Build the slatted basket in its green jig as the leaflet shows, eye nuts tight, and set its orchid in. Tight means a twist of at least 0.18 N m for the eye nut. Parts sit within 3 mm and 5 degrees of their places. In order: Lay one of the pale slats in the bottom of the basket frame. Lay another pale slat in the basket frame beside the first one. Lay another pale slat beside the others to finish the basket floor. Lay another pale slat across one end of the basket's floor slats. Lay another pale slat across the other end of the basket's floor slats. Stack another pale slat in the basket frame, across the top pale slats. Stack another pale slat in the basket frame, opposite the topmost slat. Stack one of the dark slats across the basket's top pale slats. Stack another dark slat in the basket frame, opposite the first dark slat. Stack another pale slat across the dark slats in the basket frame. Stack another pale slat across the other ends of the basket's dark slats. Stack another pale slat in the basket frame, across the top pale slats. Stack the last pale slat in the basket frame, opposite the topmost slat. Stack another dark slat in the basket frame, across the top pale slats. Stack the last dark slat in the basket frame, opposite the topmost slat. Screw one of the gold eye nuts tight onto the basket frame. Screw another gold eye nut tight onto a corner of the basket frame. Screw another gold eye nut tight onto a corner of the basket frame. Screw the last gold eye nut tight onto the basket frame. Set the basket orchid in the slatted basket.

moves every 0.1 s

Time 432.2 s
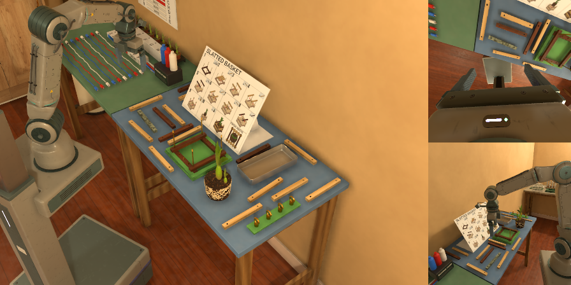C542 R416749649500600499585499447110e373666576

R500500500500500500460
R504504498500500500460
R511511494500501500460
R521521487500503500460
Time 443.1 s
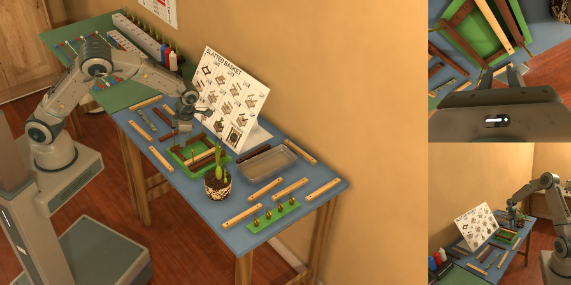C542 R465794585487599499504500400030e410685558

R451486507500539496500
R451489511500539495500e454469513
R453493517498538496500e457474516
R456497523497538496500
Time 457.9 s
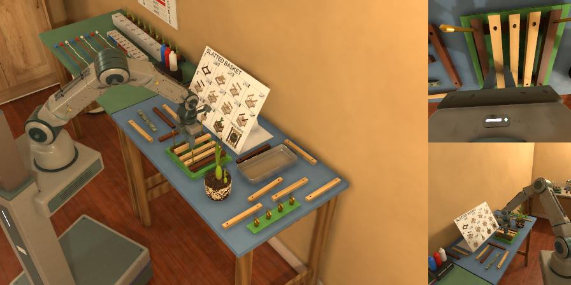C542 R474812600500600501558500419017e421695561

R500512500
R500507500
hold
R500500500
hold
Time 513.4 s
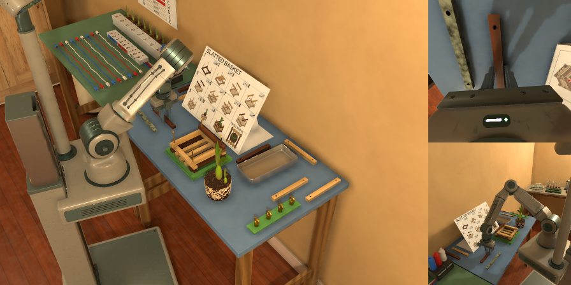C542 R444821653500600500581500559017e468704592

R500500500500500500500
hold
hold
hold
R500488500e501496493
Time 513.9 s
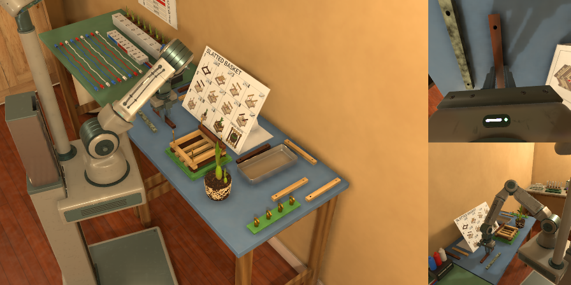C542 R444821653500600500581500559017e468704592

R500474499
R503457492
R506448482
R512449467e491466450
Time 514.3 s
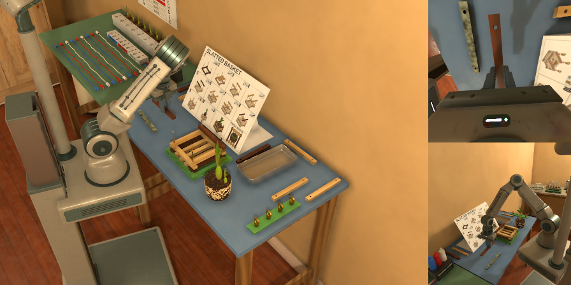C542 R446803649501600501581499559017e465695582

R516457453e490468441
R520467444e487471436
R521473440e482475435
R522477437e479479435
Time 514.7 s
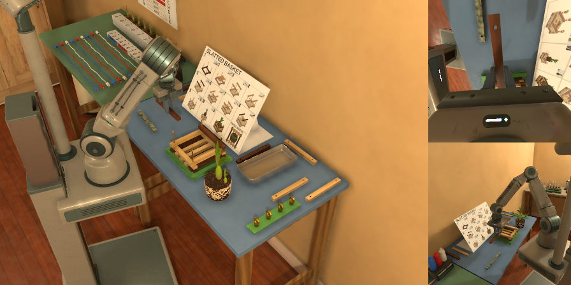C542 R454790626501600500581499559017e460683557

R522480436e477483435
R522482436499501500500e475489436
R522485436e474495437
R522487436
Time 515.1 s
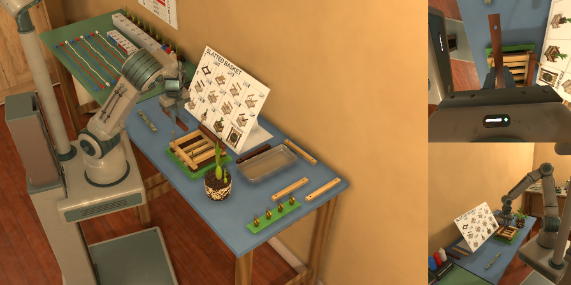C542 R462784604501600499581499559017e450678530

R522491438
R518500449
R513509462
R508515480
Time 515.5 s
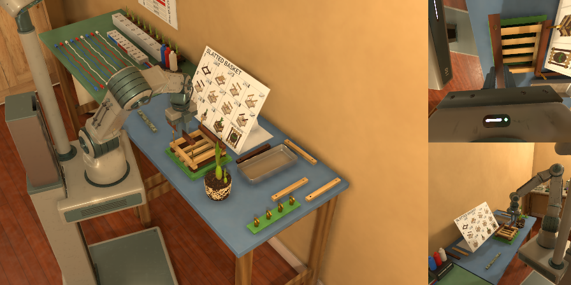C542 R470784581500600499581500558017e443680512

R503515493500500500500
R501510500
hold
hold
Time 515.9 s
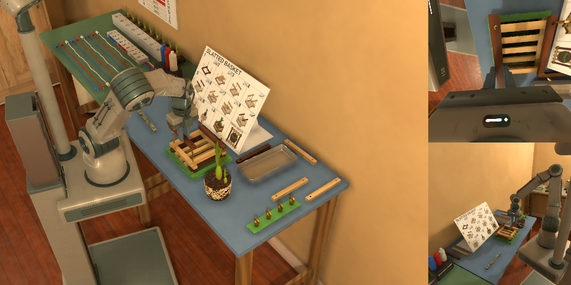C542 R470787581500600499581500558017e444681512

hold
hold
R500504500
R500509500
R500513500
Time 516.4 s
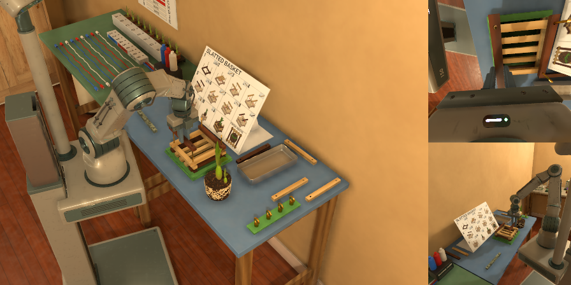C542 R470790581500600499581500558017e445681513

R500515500
R501521500
R500528500e520508510
R500529500e521509510
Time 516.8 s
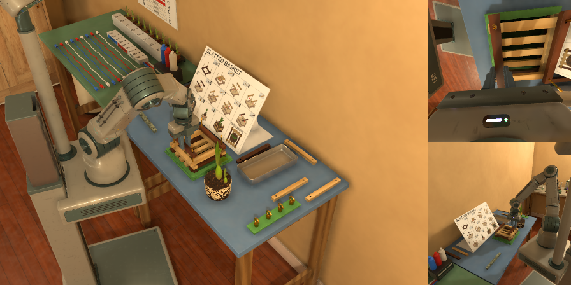C542 R471799581500600499581500558017e451683516

R500525500e518509509
R500518500e513507508
R499512500e509505505
R500506500
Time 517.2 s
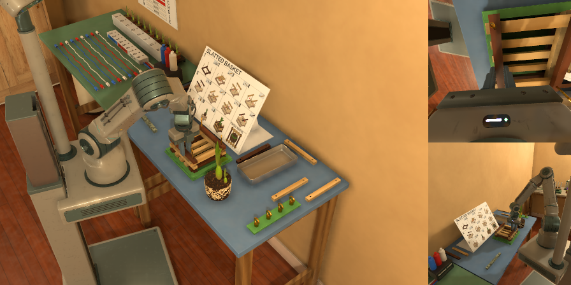C542 R471805581501600500581500558017e457686519

hold
hold
R500502499499500500513
R500501499
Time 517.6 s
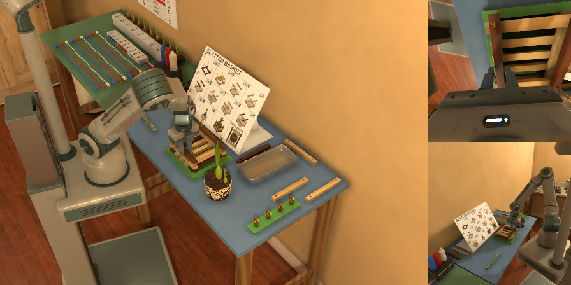C542 R471806581501600499581500558030e457686519

hold
R500499500
hold
hold
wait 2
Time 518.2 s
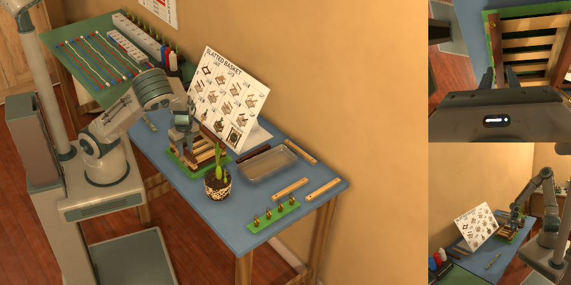C542 R471806581501600499581500558030e457686519

R500488500
R501474500500502500500
R508457500501506500500e471486486
R517449500501512500500e470487485
